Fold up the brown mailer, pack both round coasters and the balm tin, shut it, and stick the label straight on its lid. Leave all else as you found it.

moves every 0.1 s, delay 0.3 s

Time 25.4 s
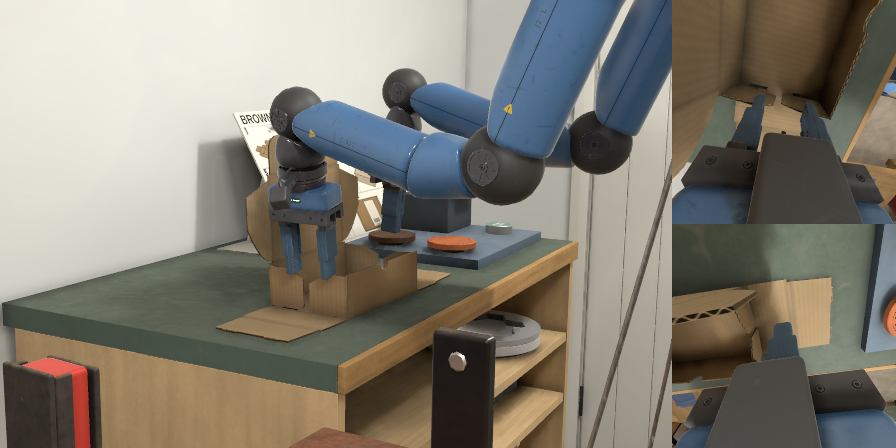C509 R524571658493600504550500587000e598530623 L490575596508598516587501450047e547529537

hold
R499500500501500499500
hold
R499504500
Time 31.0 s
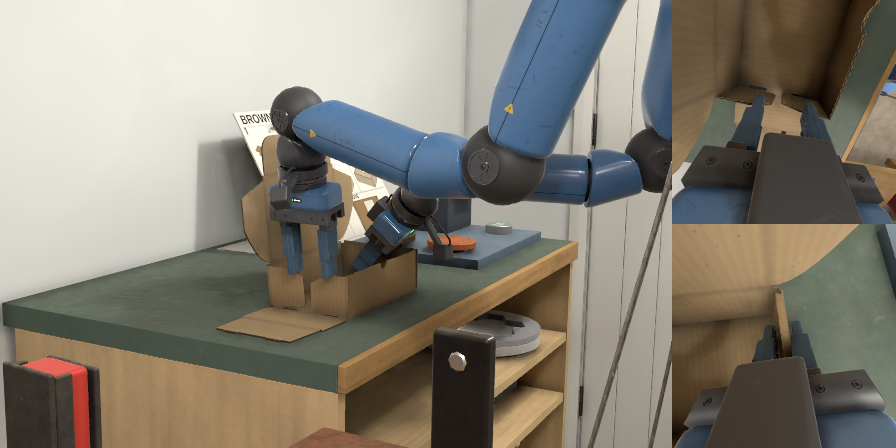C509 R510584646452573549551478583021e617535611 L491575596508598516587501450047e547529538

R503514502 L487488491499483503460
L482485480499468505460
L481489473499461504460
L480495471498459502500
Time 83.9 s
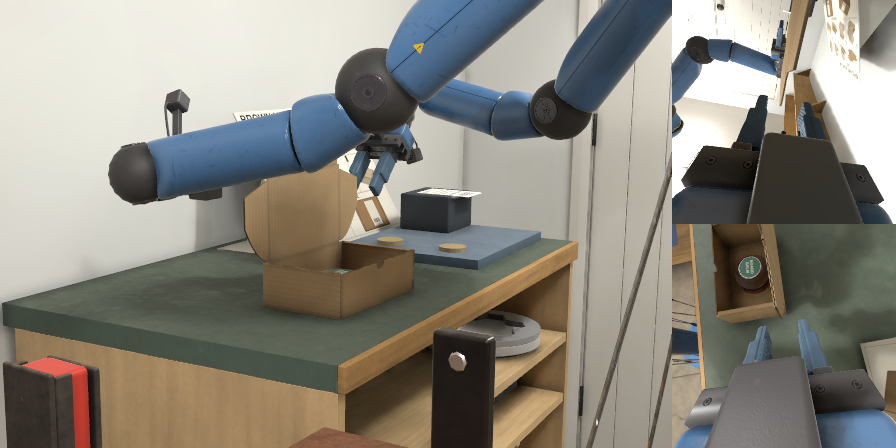C509 R510555666464573442415501553036e589519646 L469534602553500585415501553040e511508533

R491503486 L508500514
R485504476 L514501522
R483503473 L517500525
R486503476 L515499522501500500500
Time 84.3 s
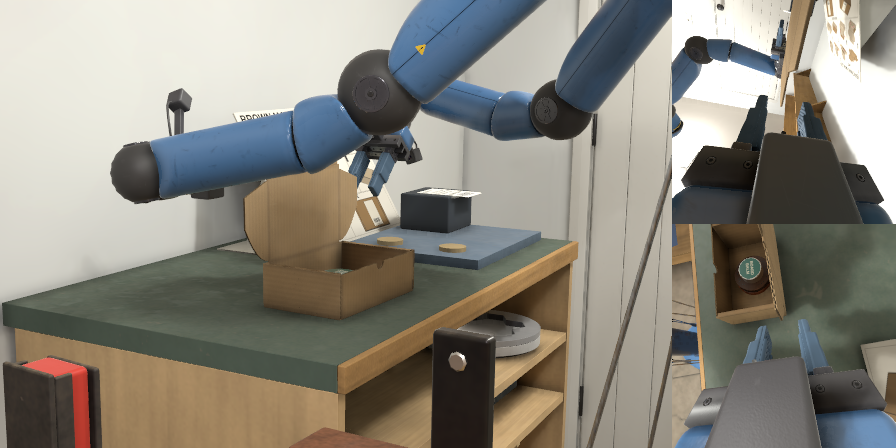C509 R509555665464573442416501554036e589519646 L470534604553500585415501553040e511508533

R492502487499501501500 L508500511
L502500503
R500500500500500500500
R501500500500500500464 L500500500500500500460
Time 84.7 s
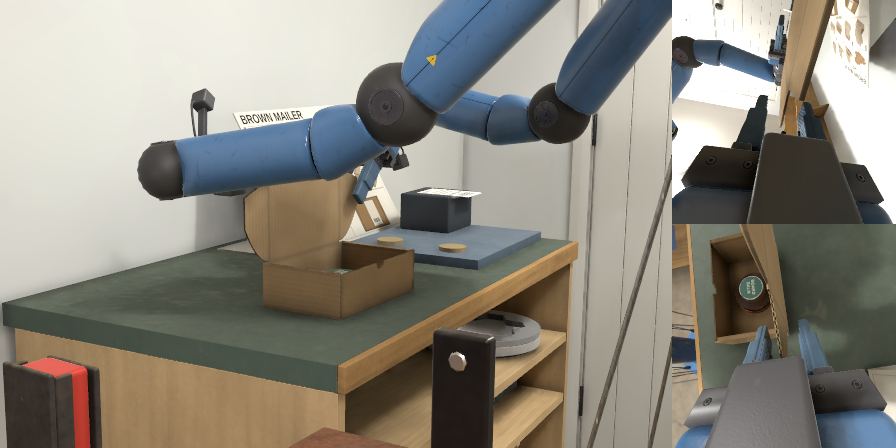C509 R503557654464573442416501554036e587520641 L476535614554500584416501554040e517512537

R501499500500500500500
hold
hold
R500500500
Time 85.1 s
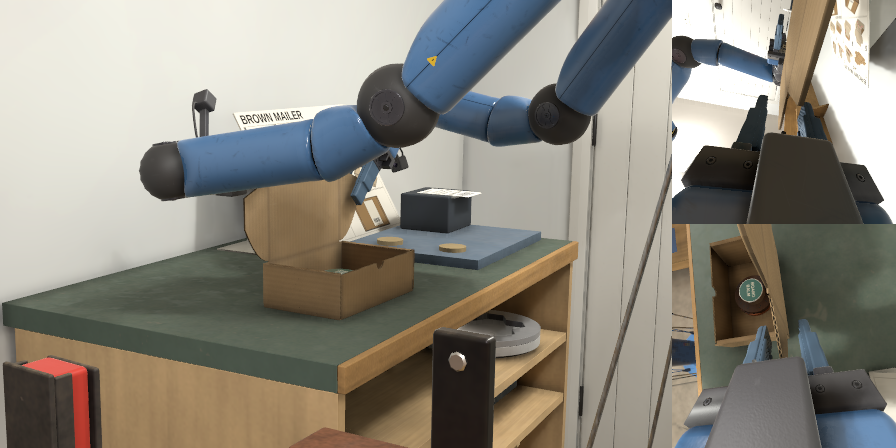C509 R502557654464573442416501554036e587520640 L476535614553500585415501553040e517512538

hold
hold
hold
hold
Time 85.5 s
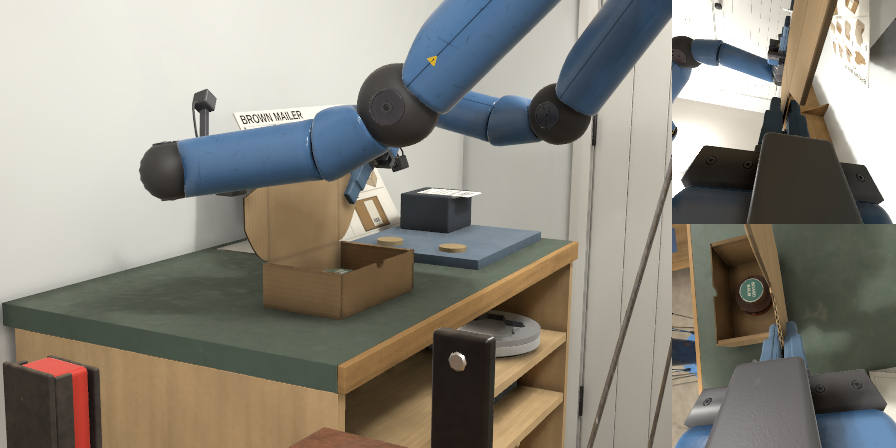C509 R502557654464573442416501554007e587520640 L476535614553500585415501553004e517512538

hold
L502500499504500506500
L504500498509500514500
L505501497514500522500
L507502496518500528500
L507504495521500533500
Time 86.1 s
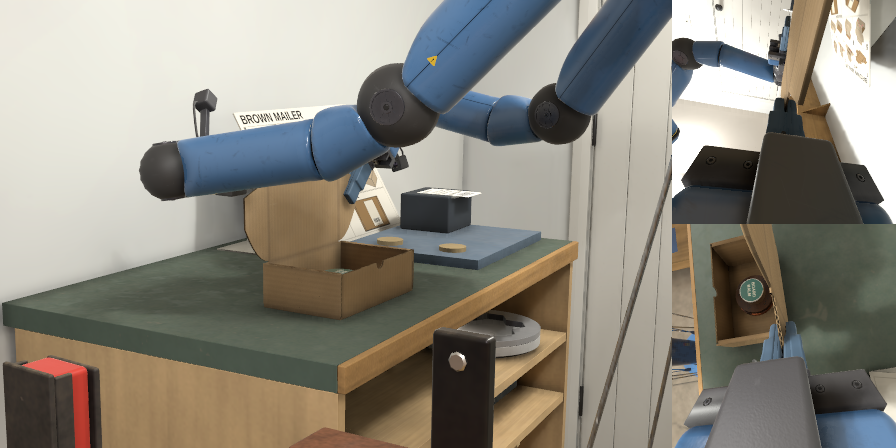C509 R502557654464573442416501554007e587520640 L477535614554500584416496554002e517512537

L507505495523500536500
L506507496524500537500
L506509496525500538500
L504510497525500538500
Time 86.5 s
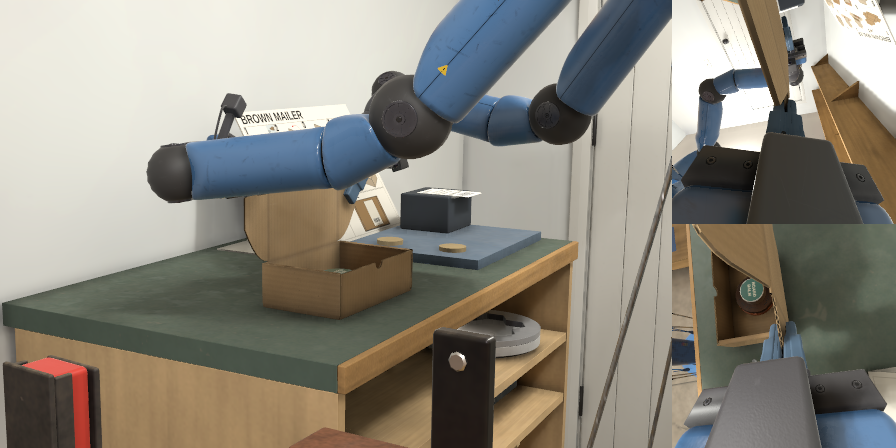C509 R502557654463573442416500554007e588520640 L480536612554500584427450547002e521516536

L503511498525500538500
L501511499525500538500
L500512500524500538500
L498511501524500538500
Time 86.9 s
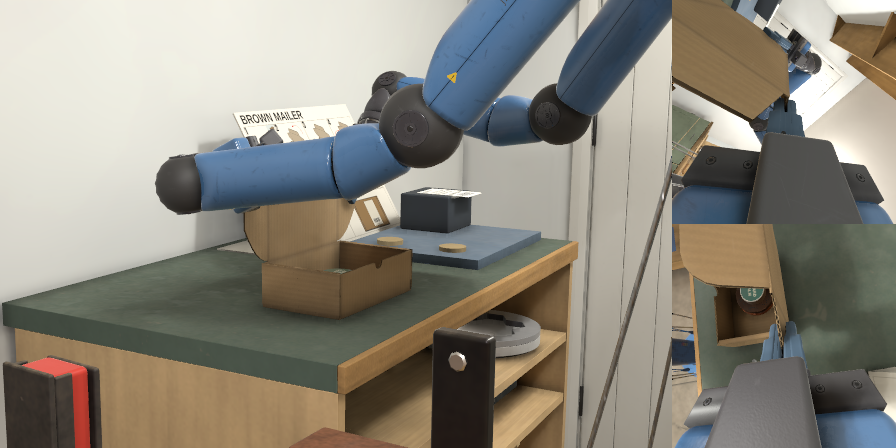C509 R502557654463573442416500554007e588520640 L482539610553500585470407519002e523518535

L497510502523500536500
L496508503520500531500
L496506502516500525522
L498504501509500515500
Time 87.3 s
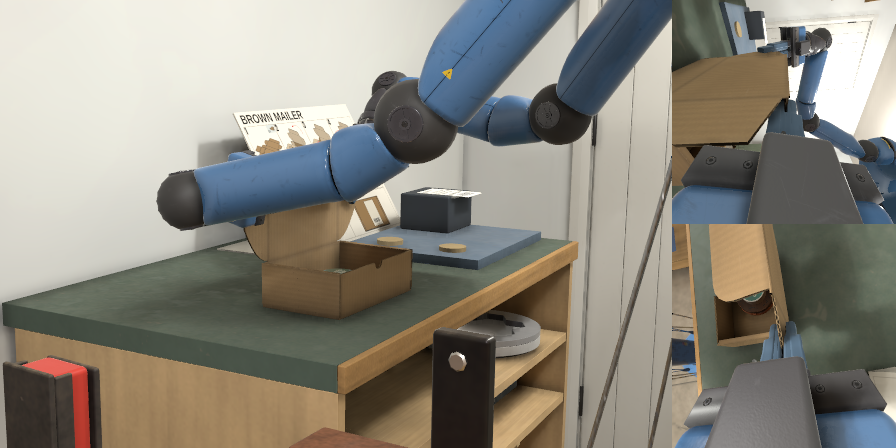C509 R502557654463573442416500554007e588520640 L482544610554500584527405482002e521516535

hold
L500501500
L500501500500500500500
hold
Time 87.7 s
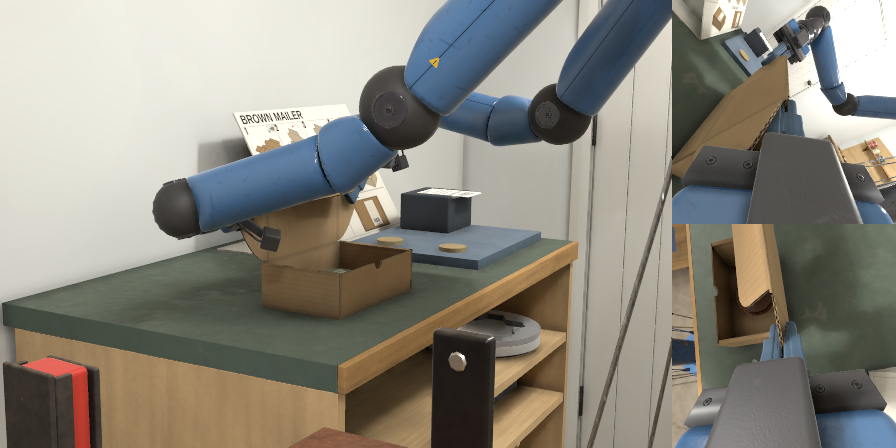C509 R502557654463573442416501554007e587520640 L481547611554500584559428463009e517513537

L500500500499500498500
L501498498493500489500
L501495495486500479500
L497493488481500472500
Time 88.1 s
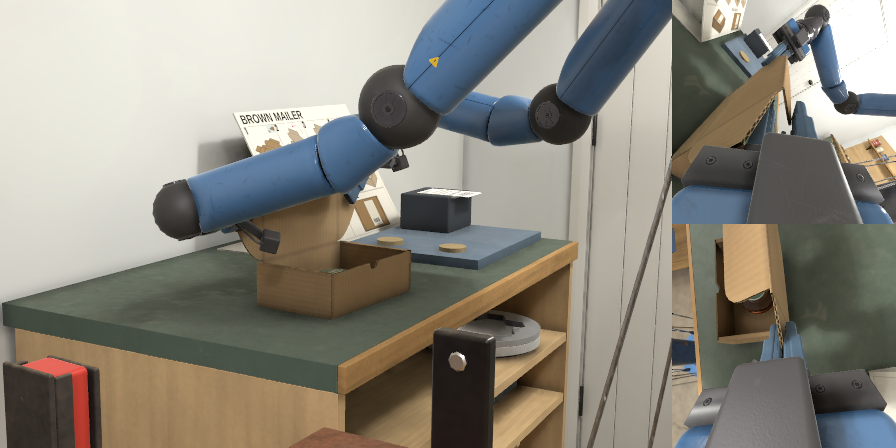C509 R502557654463573442416501554007e587520640 L481547611554500584559429462024e517512537

L492492481481500470500
L485494472488500481500
L479498467496501497512
L483503473501501517500
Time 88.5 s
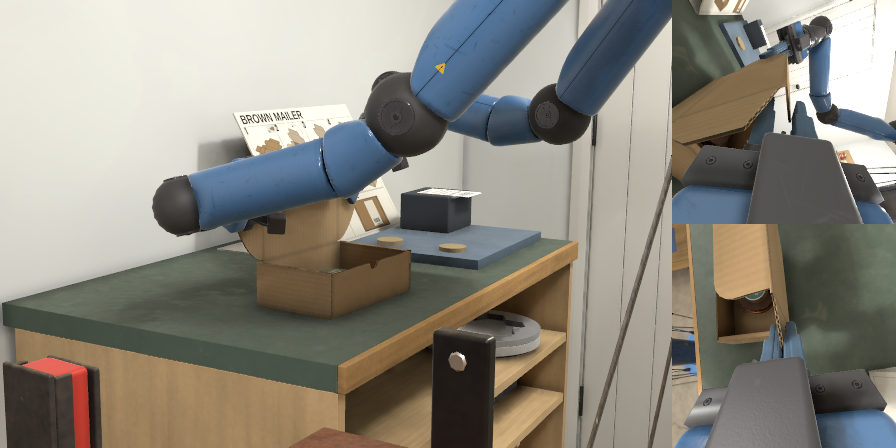C509 R502557654464573442416501554007e587520640 L481545608554500584536409477024e519515535

L490505482502502534500
L493507485501503540500
L492506486501504539500
L491507486500506537500
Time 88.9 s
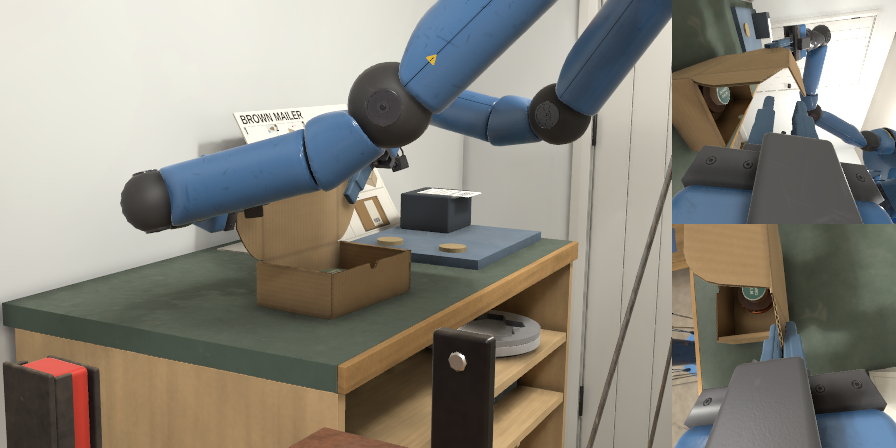C509 R502557654464573442416501554007e587520640 L473544596554505584531406486032e515512530

L490508487499507535500
L489509492498509531500
L489510498496512527500
L491509505495515525500
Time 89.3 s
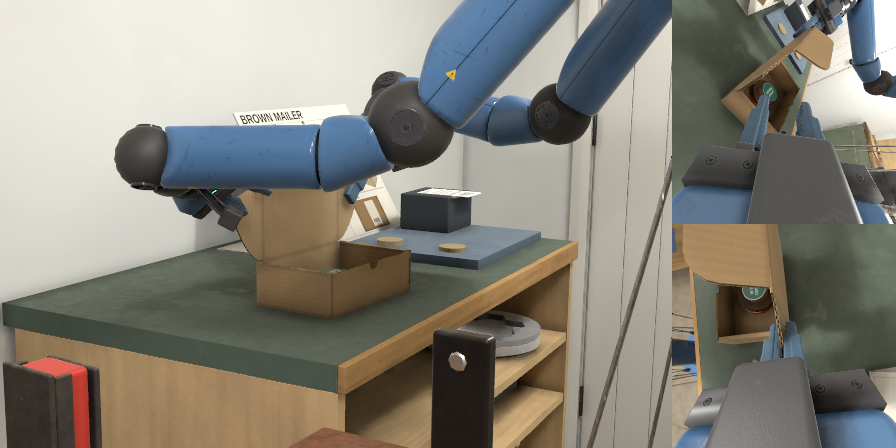C509 R502557654463573442416501554007e587520640 L470547589547536581578440482036e520517527

L493509510495517523500
L494509512496519522500
L497508513496519520500
L505506518497511512500
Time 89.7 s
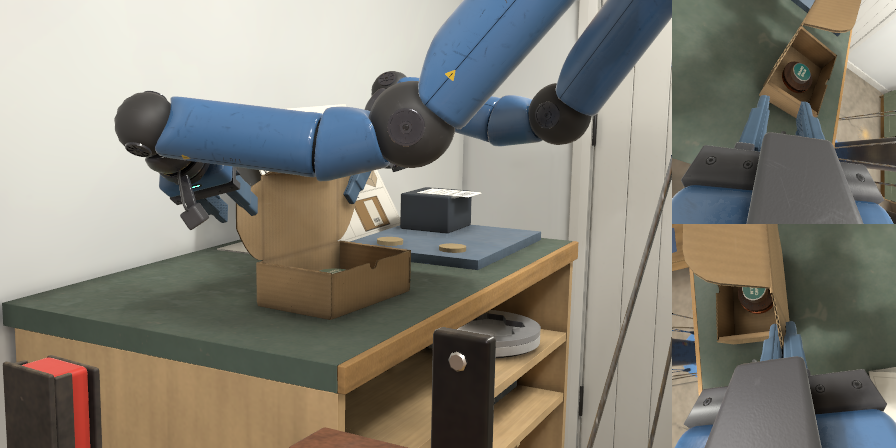C509 R502557654464573442416501554007e587520640 L465552588540558571592477468036e520516529

L513504524499503504500
L517504526
L516503524500500500464
L510502515
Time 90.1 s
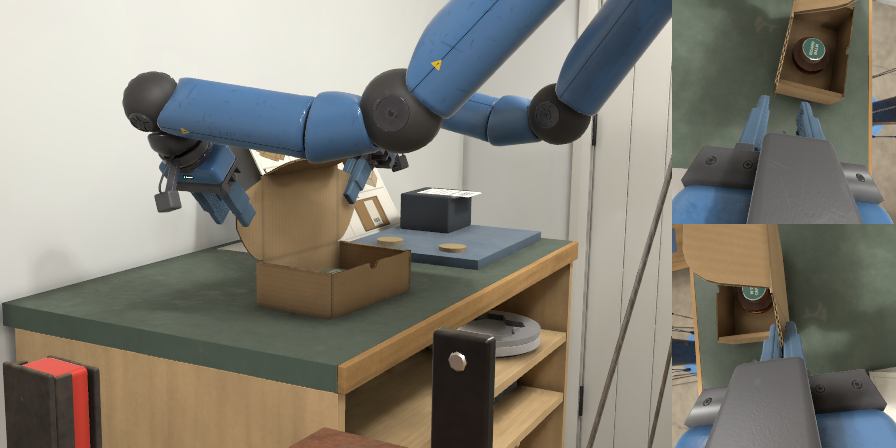C509 R502557654464573442416501554007e587520640 L464555594537573558584499446036e518514535

hold
hold
hold
hold
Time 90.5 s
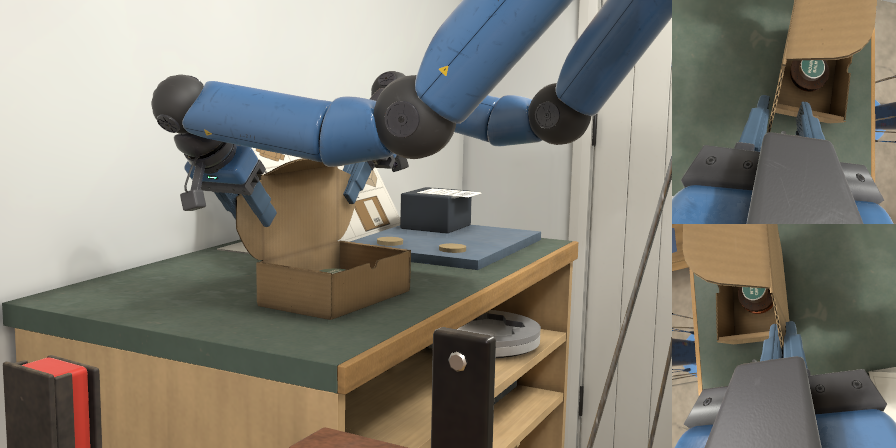C509 R502557654464573442416501554007e587520640 L471557604537573557584499446036e522516539

L501499500
hold
hold
hold
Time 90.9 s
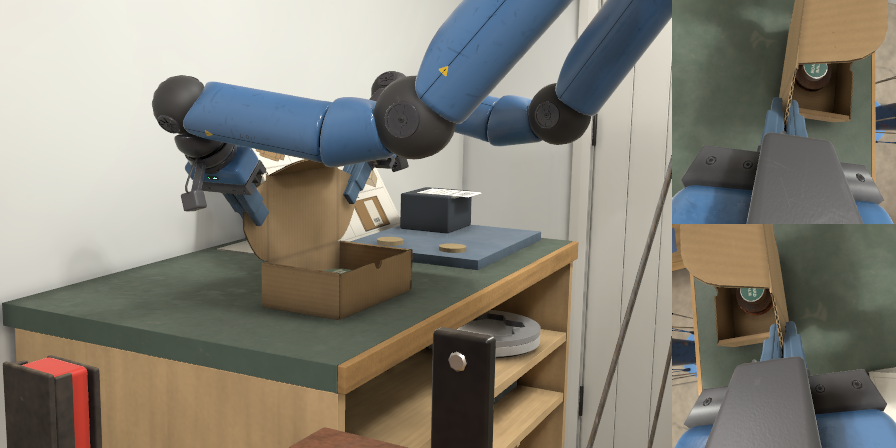C509 R502557654464573442416501554007e587520640 L470557604537573557584499446007e522516539

hold
R501500499500506500500 L501500500500494500500
R502500498500513500500 L502500499500487500500
R503500497500521500500 L505500498500479500500
R504500495500528500500 L507500498500471500500
R505500493500534500500 L508500498500466500500
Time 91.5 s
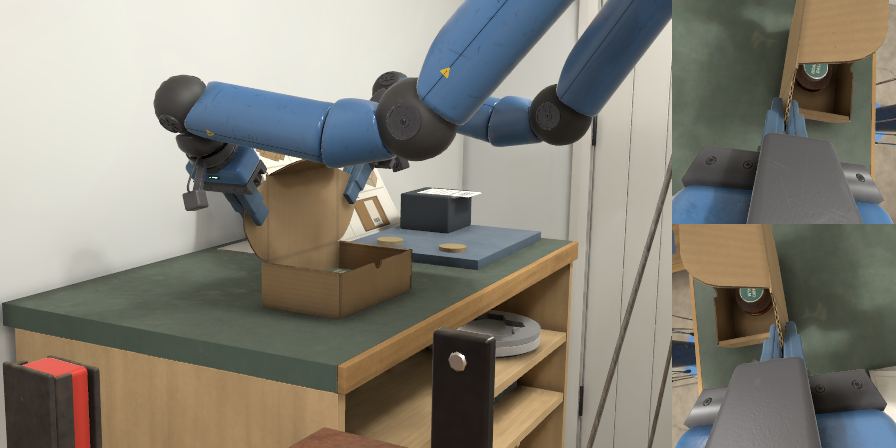C509 R502557654462573443418501557007e589521640 L470557604535573558586499449007e523517538

R504501493500538499500 L508500499500463500500
R503501492500540499500 L508500501499460500500
R502501492500540500500 L508500503499460500500
R500501492500540500500 L507501504500460500500
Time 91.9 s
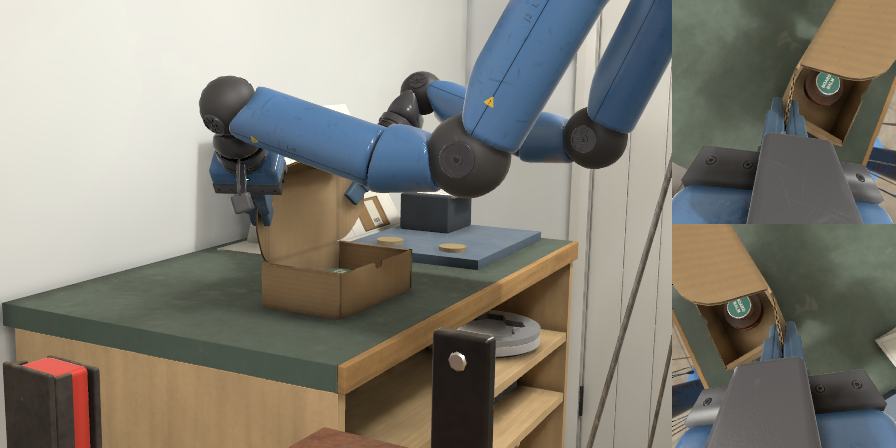C509 R504557653445573460441501581007e602530629 L472557603513573567598499481007e540527532

R498501492500540499500 L506501505500460500500
R498502492500538500500 L506501505500462500500
R498502492501535501500 L505501505501465501500
R499502493502530504500 L505501504502470503500
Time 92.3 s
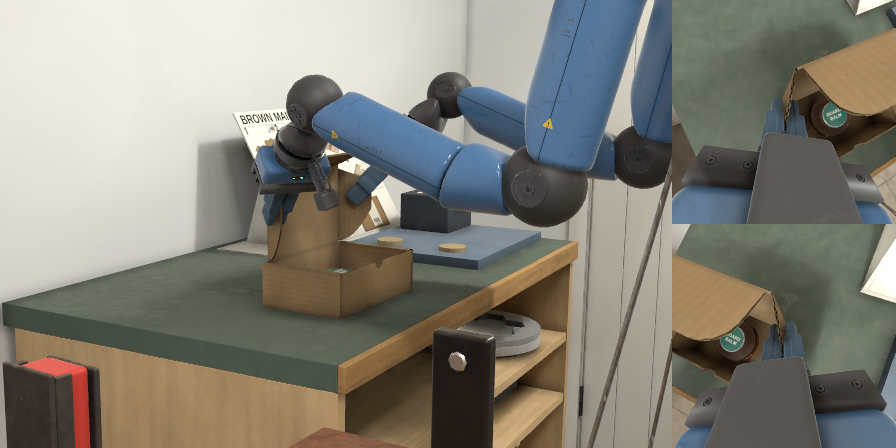C509 R505556649432573504507501600007e615535616 L476557604468573560588500548007e559534526

R500503494503523506500 L505502503504477505500
R504505494505513511500 L507504499507487510500
R508507494509504515500 L509506495510496515500
R512508493512500517500 L511508492511501518500
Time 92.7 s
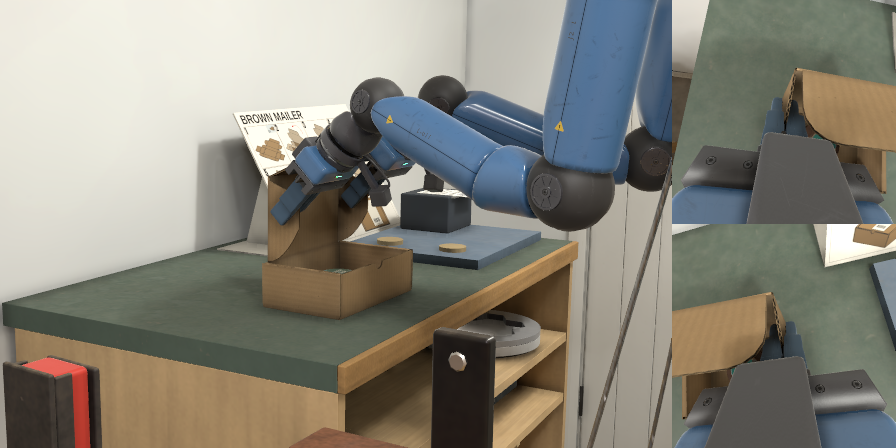C509 R505557646442571541558500582007e615535612 L479557606439571535550500587007e566535526

R512509493512498519500 L511509492512502519500
R509510495511498517500 L509509493511502518500
R507510496510499515500 L507509495509502516500
R506510497509499513500 L505509496509501514500
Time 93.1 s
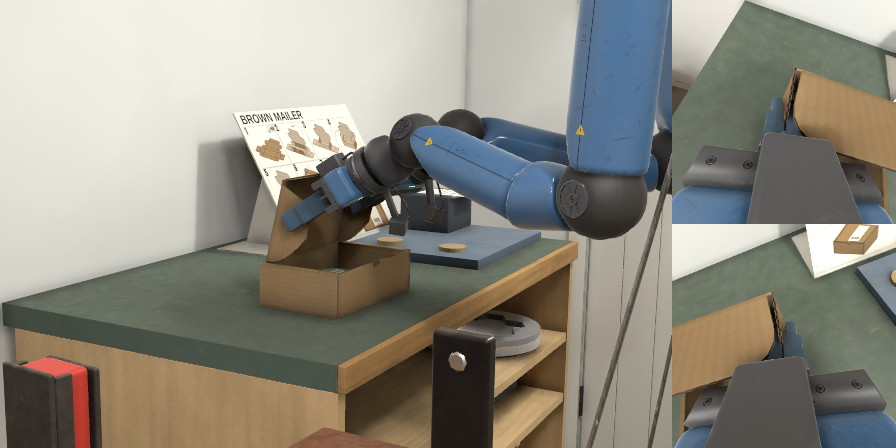C509 R507559644434551555566504575007e626536610 L482559604422551537540496591007e574536517

R506510497509499513500 L505509497508501513500
R506509497508500512500 L505508497508500512500
R505507497506500510500 L505507497507500510515
R502504498503500506500 L503504499504500505500
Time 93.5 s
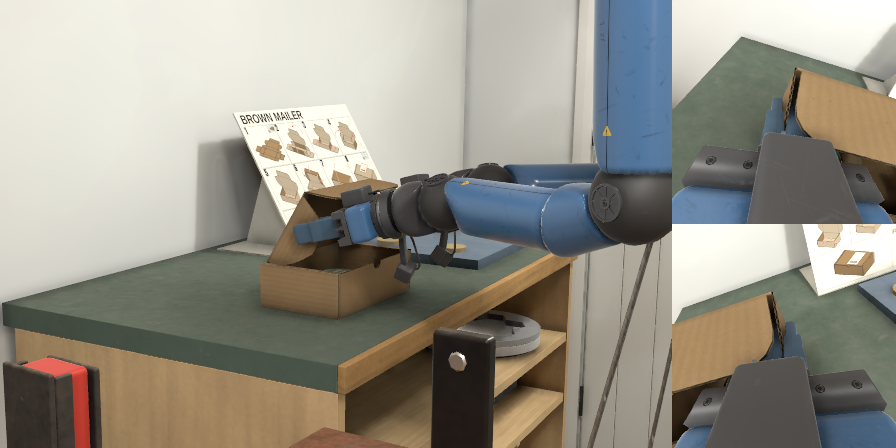C509 R511562642423524559562507578007e635535610 L486562602414523545544493589007e579535509

R500502499
hold
L502499498499501500500
L509499494498503502500
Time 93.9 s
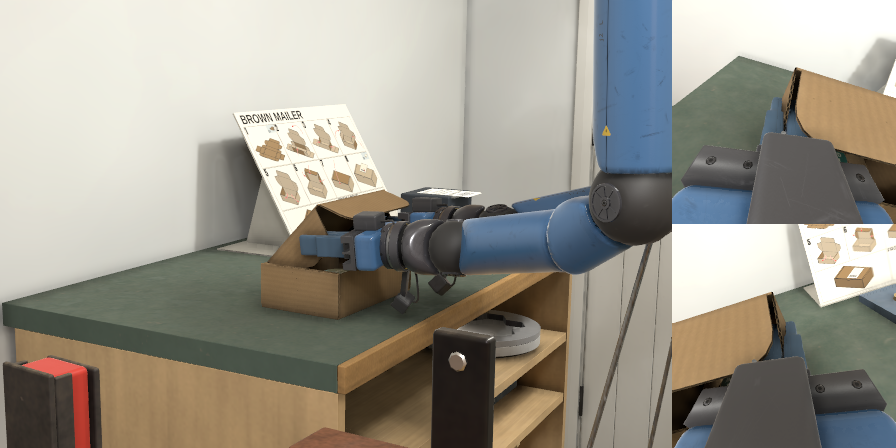C509 R513565641421507561561508579007e635535610 L488565601412507546546492588008e579535509

L518498488497504502500
L528498482498503501500
L532497480496501502534
L529496483487499505500
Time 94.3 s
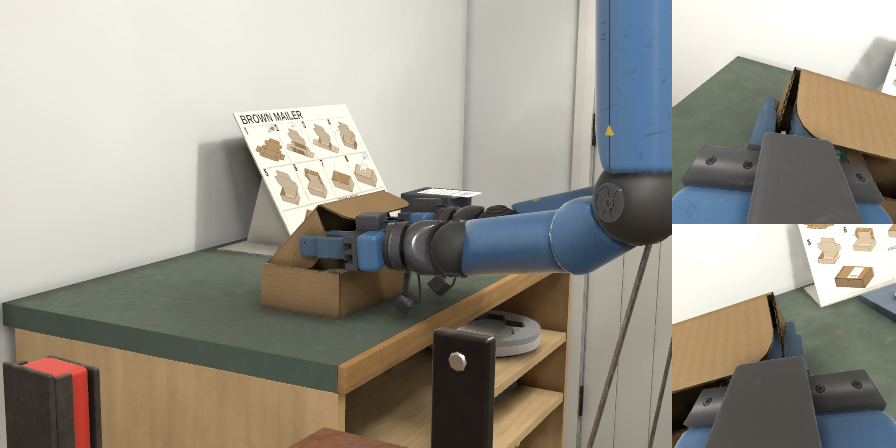C509 R513565641421506561561509579007e635535610 L489565600412506548548494588022e580535507

L523494488479497506500
L520493491475497505500
L519491494474498504500
L515486499475499502500
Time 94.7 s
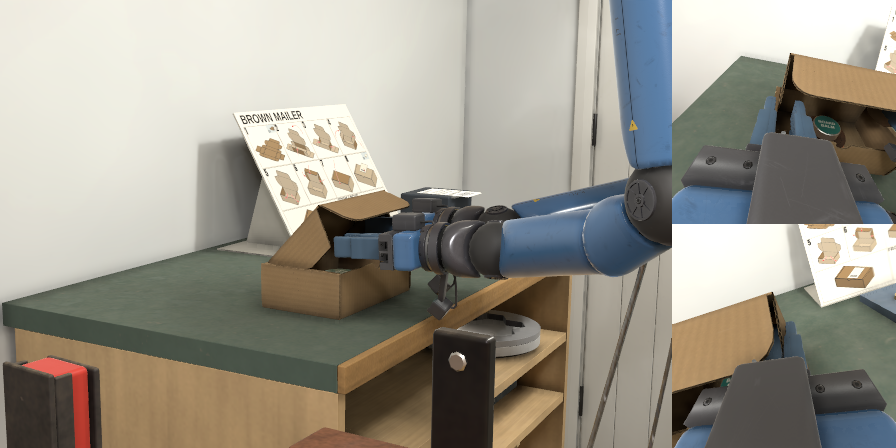C509 R513565640421506561561509579007e635535610 L502564592413508549549505587025e584532494

L509482504476499500500
L504481509477499497500
L501481511477500495500
L500482513477503493500
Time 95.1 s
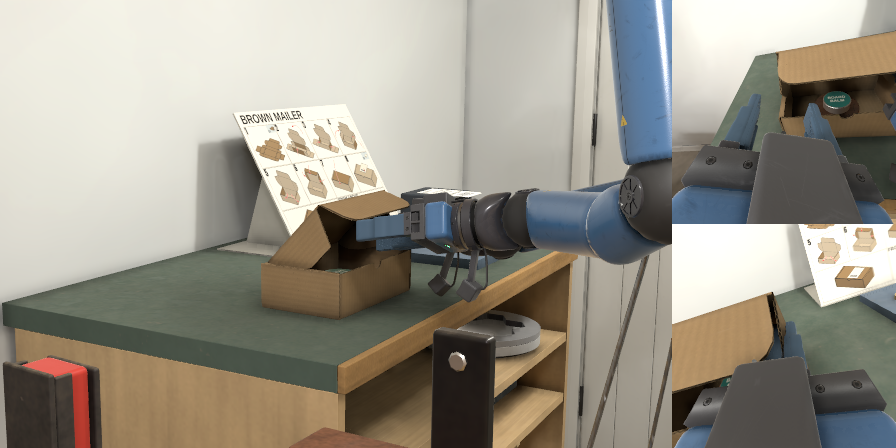C509 R513565640421506561561509579007e635535610 L511559589411520541546540579056e581531489

L499483514477506491500
L497486516476509490500
L495489518476512489500
L494493520476516489500
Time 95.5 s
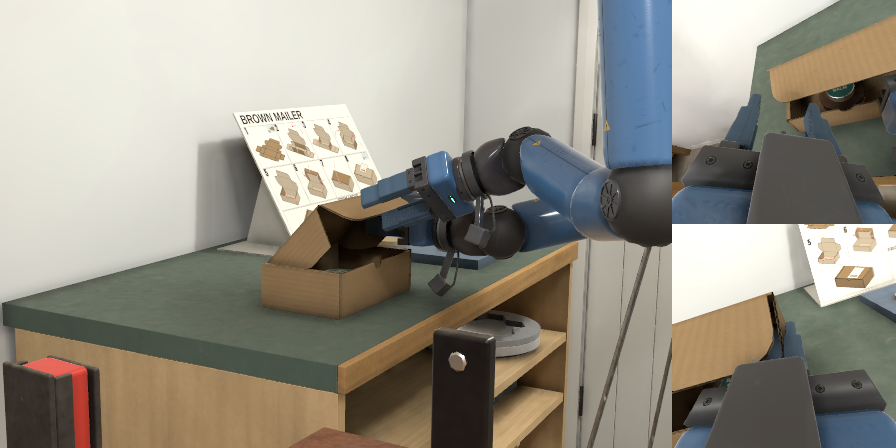C509 R513565640421506561561509579007e635535610 L512551593414540532551562560056e578533497

L492497521475520488500
L491501521475524487500
L491504521476529487500
L491505521477533487500
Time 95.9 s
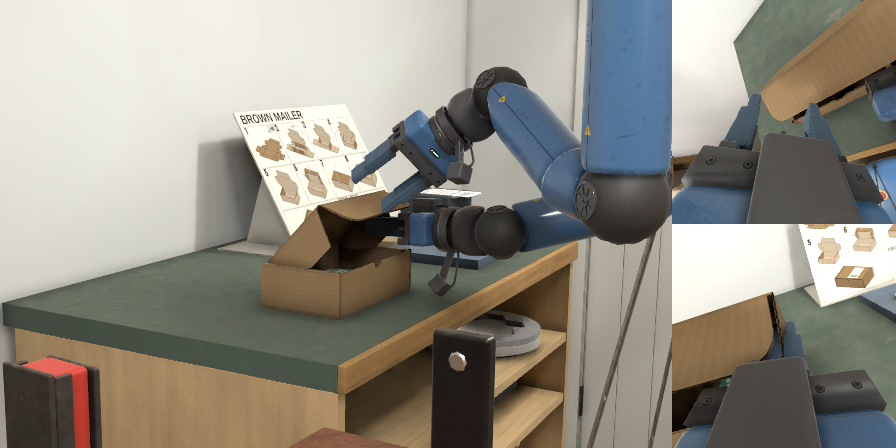C509 R513565640421506561561509579007e635535610 L510546601428564527569568525056e575536513

L493506518481531488500
L496509510489518493500
R500500500500500500515 L499511502
L500507500
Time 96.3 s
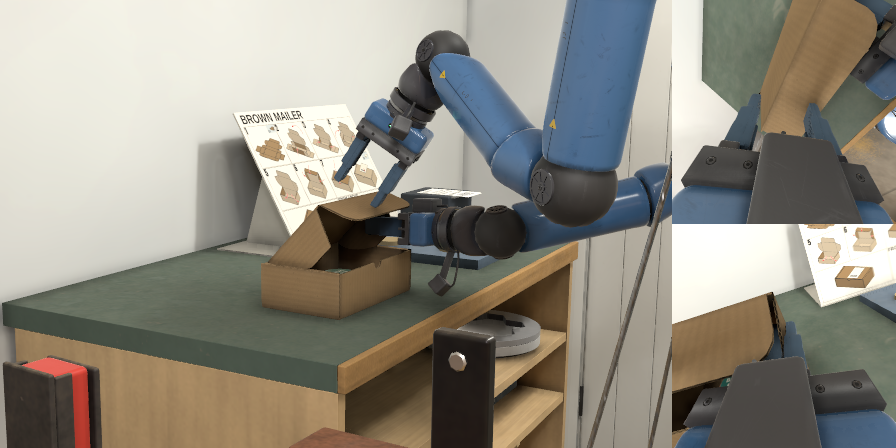C509 R513565640421506561561509579007e635535610 L506548611455586525580551468056e566534533

R500500500 L501503499
hold
hold
hold
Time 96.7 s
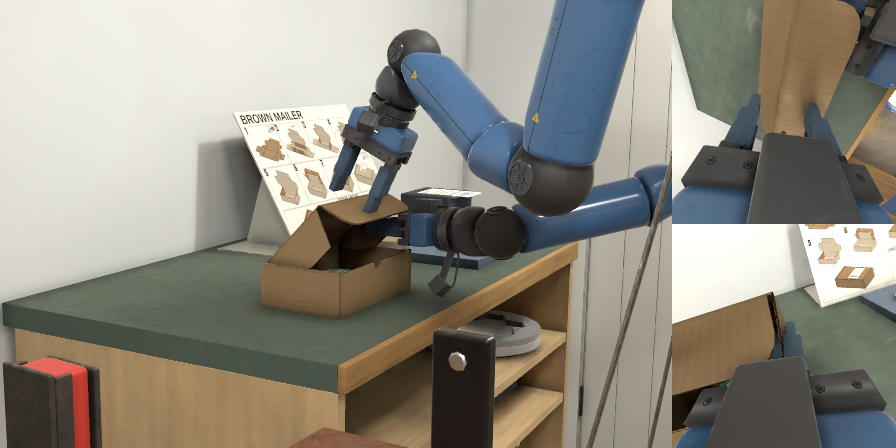C509 R513565640420506560561509579007e635535610 L505551613464591523576542451056e562532537

R502500498501499499500
R509499494502497498500
R518498488503496498500
R528498482503497499500
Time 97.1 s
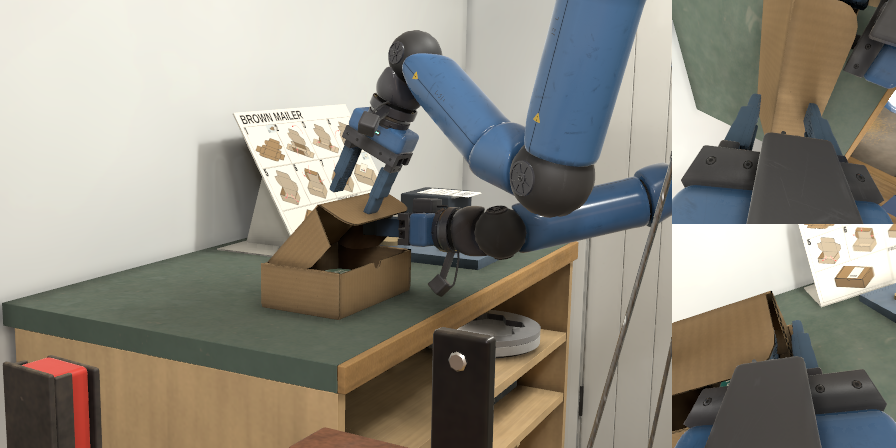C509 R513565640421506560561509579022e635535610 L505551613464590523576543451056e562532537

R530498482506498496478
R520499491521496484500
R509501501534493473500
R505503505539493469500
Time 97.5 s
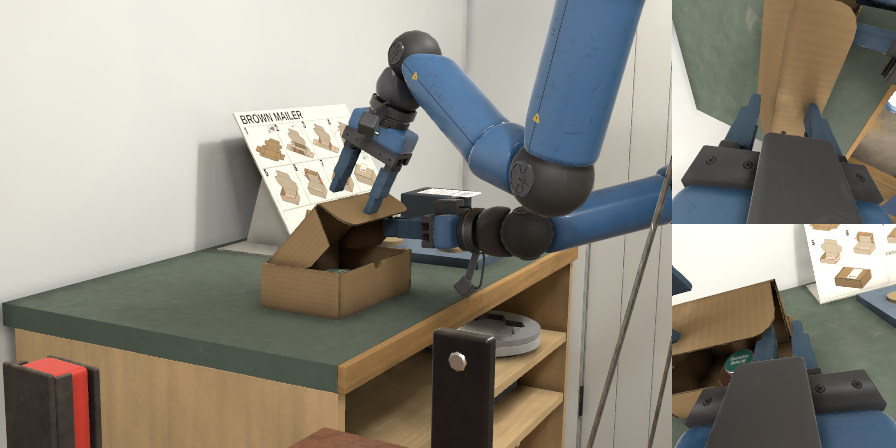C509 R522565634418506557557503582022e643534612 L505552613464590523576543451056e562532537

R505503505540493469500
R506503505539492470500
R506503505538493470500
R505503506538493471500
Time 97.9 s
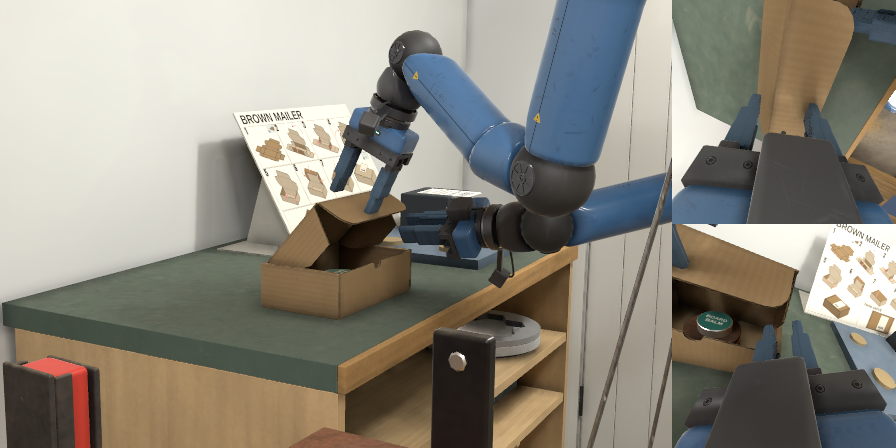C509 R527565634416512553538442572022e651533613 L505551613464590523576543451056e562532537

R500504508535493472500
R484505515523496482500
R471507519511498492500
R478509512
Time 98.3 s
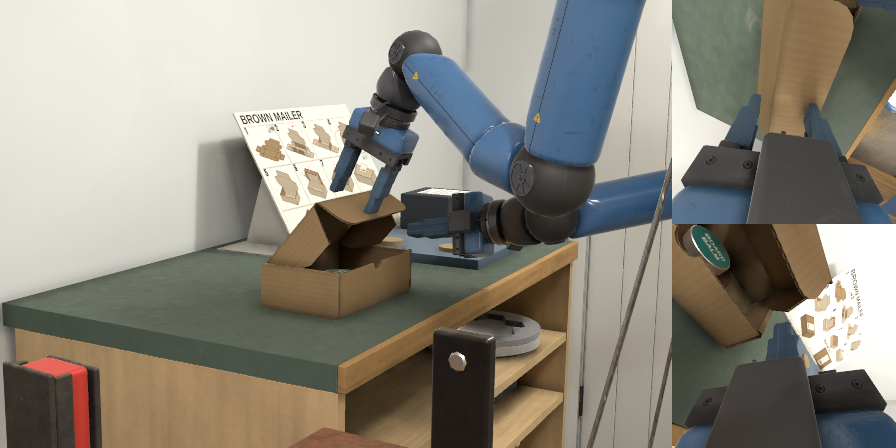C509 R529567637417519552495404527000e654532612 L505551613464590523576543452056e562532537

R491511503
R501514498
R506514497 L501501500500500499500
R507514497 L503509498497500495500
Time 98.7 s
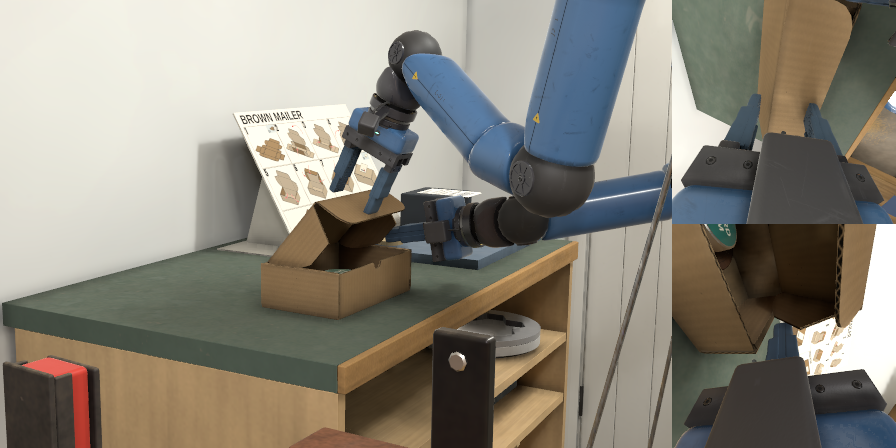C509 R520571643418521553483402511000e645534609 L505552613464590523576543451056e562532537

L504518497494500490500
L505523499492500487500
L505522501492500488492
L502515502498500497500
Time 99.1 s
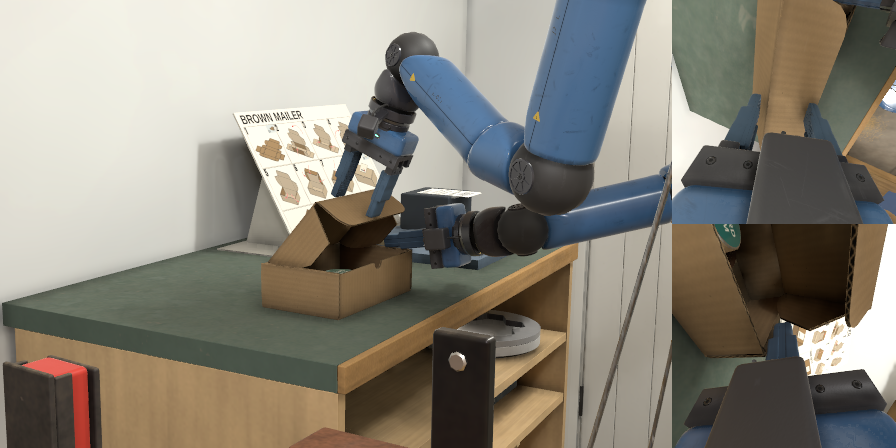C509 R520572642418517554486402511000e643534609 L506554612469593520579537450056e562532538

L498508503505500508484
L496504503509500513500
L495502503509500514478
L496502502508500514500
